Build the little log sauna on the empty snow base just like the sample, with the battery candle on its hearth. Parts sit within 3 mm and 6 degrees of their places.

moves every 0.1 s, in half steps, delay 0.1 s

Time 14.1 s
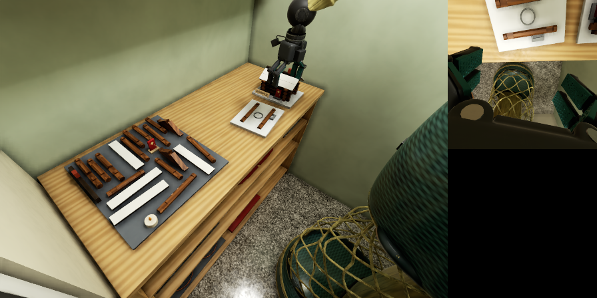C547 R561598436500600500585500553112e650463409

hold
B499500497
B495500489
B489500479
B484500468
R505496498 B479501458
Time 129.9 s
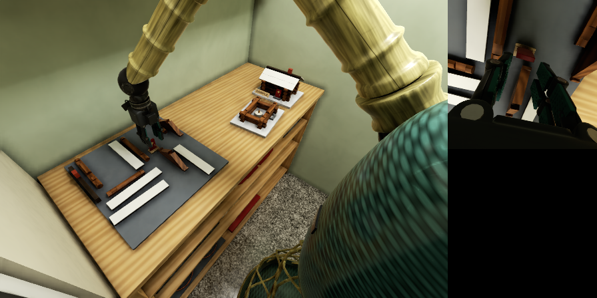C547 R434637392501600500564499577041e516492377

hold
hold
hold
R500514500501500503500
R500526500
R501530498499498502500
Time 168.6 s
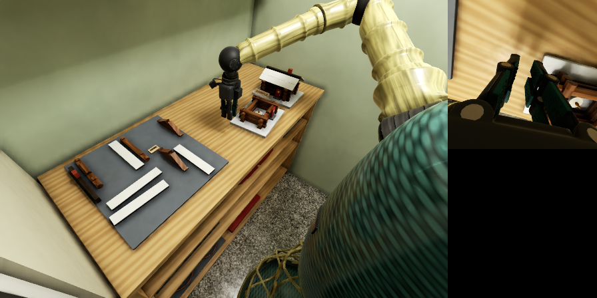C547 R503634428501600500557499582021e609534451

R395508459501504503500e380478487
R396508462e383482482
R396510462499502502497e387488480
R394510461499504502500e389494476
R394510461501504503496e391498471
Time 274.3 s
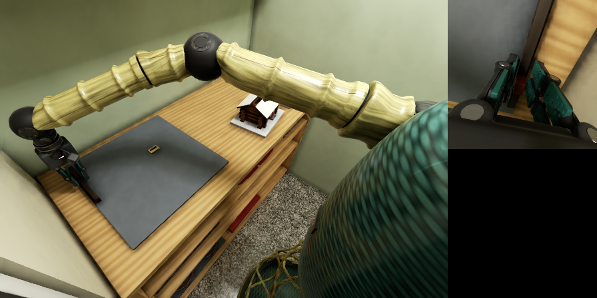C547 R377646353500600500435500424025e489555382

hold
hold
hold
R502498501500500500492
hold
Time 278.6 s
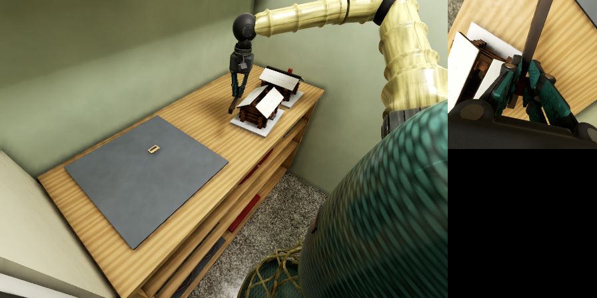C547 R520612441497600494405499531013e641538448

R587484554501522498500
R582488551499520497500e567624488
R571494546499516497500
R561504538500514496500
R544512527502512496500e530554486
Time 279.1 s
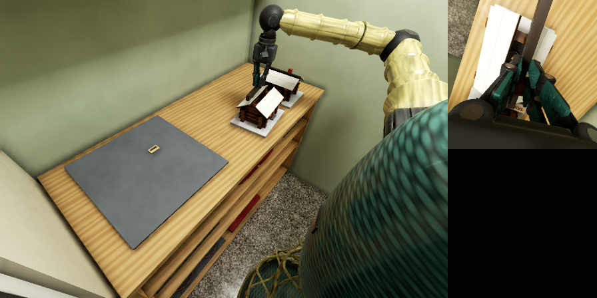C547 R542608455495600494412499548013e663570444

R533522519501508498500e520534488
R518528509501504498500e514520491
R506526501e507514495
R499514497e504508497
R499504497e503500499
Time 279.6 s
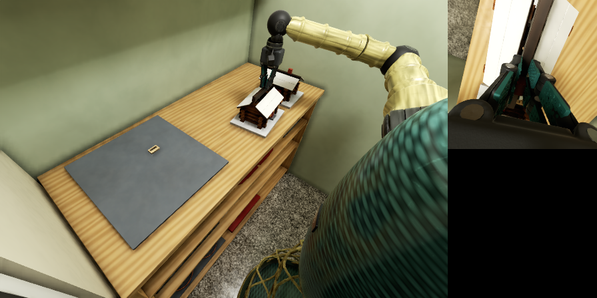C547 R550614460496600494416500554013e668579441

Re501504498
hold
hold
hold
hold
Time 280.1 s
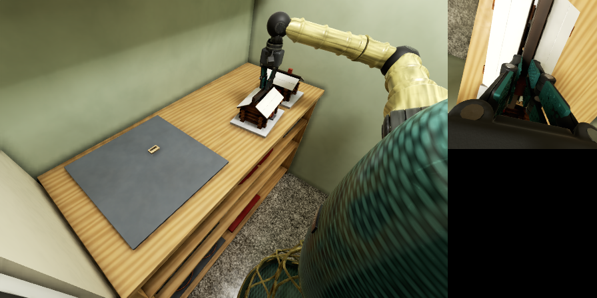C547 R550614459496600495416500554013e668580441

hold
R499504497500502500500
R498510495
R498512495
R499512497
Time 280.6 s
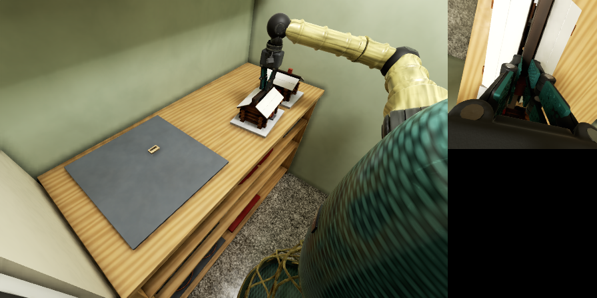C547 R550616459496600494416500555013e669580441

R501512498
R500512500
R502508501
R503502504503500499500
R500502500506500497500
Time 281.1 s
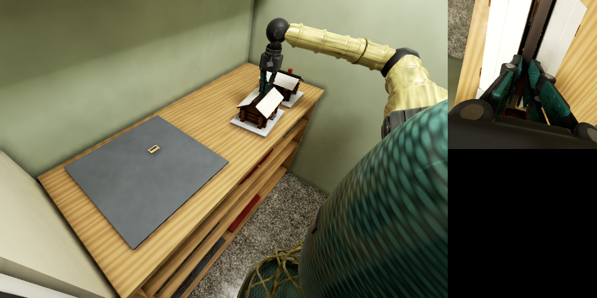C547 R550619460496600494416500555013e669581440

R497502496510500494500
R496504495
R496504495
hold
R499502497500500500500
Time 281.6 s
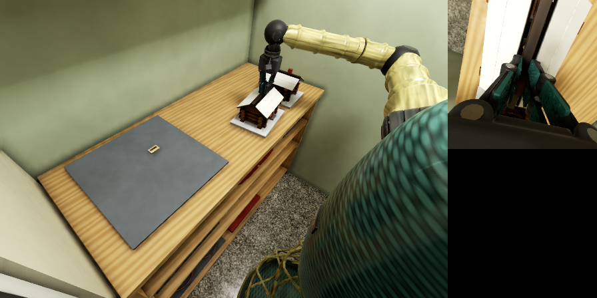C547 R550620459499600500416500554013e668579441

hold
hold
R498498499
hold
hold
R501500498
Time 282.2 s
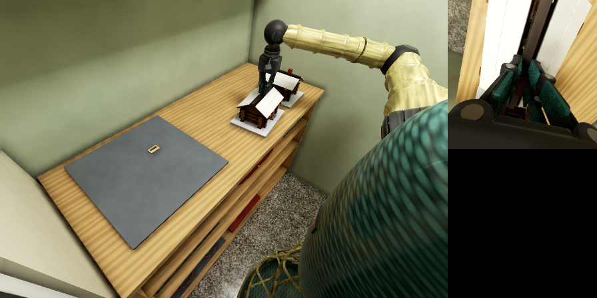C547 R550620459500600500416500554013e668579441

R501500498500500500514
R501500498500500500506
R498500499
R498490499
R499476497500500500504
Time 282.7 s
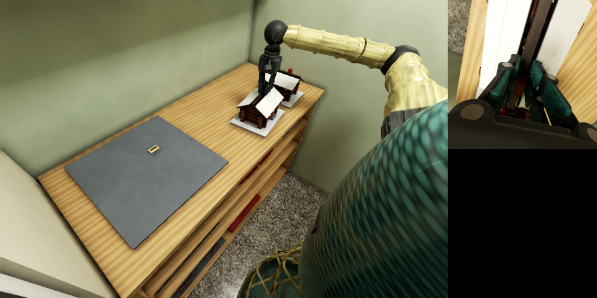C547 R550620459499600500416500554019e668579441

R505454496
R512432495500500500520
R531424492
R555430486501500498526e526532484
R573440481e533544476
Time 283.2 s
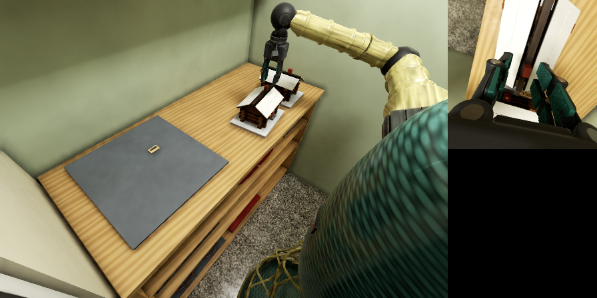C547 R555605458499600500416499554044e669580441

R580448481499500497528e539544473
R567460483e535528475
R548476486e528510481
R532478490e526490484
R532480490e529480483
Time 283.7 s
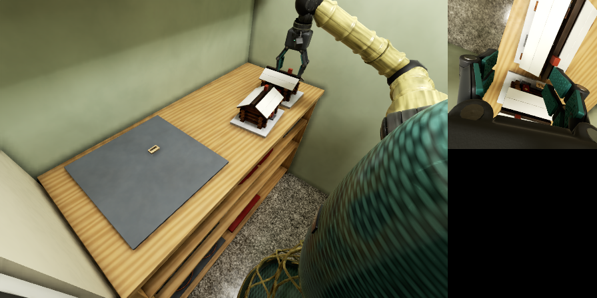C547 R572594454499600500416499554080e678589434

R532480490500500500516e530478482
R537480490500500500500e531484480
R540480489e535480475
R541480490501500498504e536478474
R534484491e533486476
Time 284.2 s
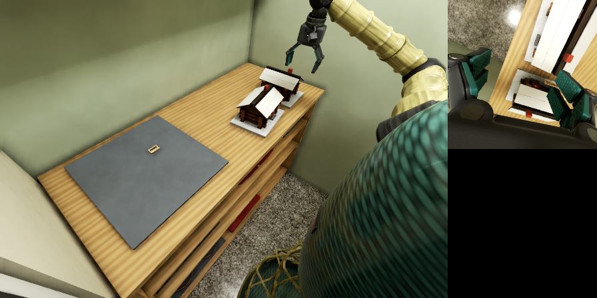C547 R583588452499600500416499554100e689583427

R522496491498500499500e519502485
R512500495e512500490
Re501500498
hold
hold
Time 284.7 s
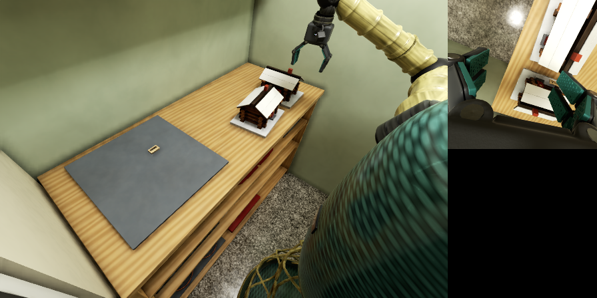C547 R586588451500600500416500554100e691583424

hold
hold
hold
hold
hold
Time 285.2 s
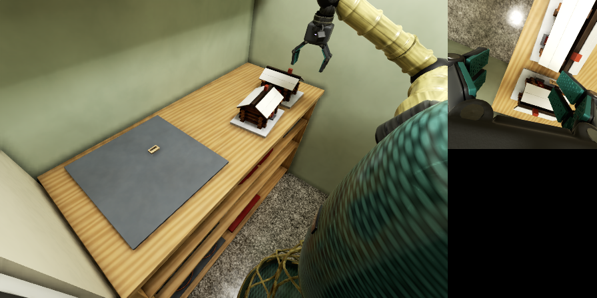C547 R586588451500600500416500554100e691583424

hold
hold
hold
hold
hold
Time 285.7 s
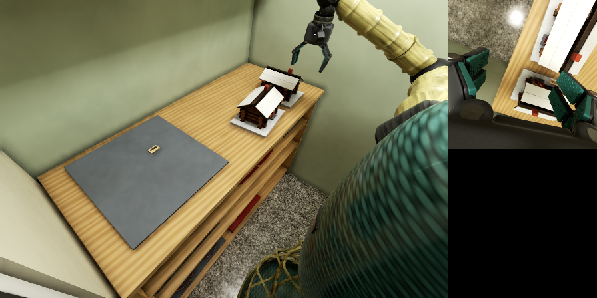C547 R586588451500600500416500554100e691583424

done
